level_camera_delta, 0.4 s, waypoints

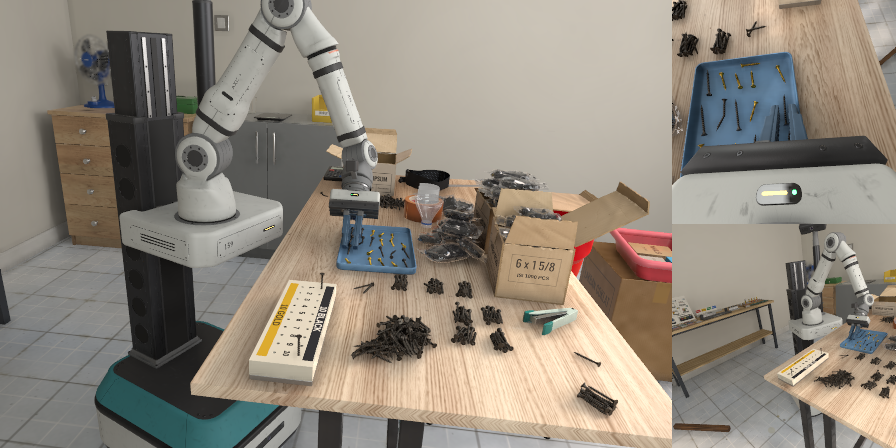R 47 392 1006, -8 71 -70, -99 0 12, 12. Base. Camera 412, 1 33 94, 100 -4 0

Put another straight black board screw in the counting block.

R500500500500500500488 B500500500
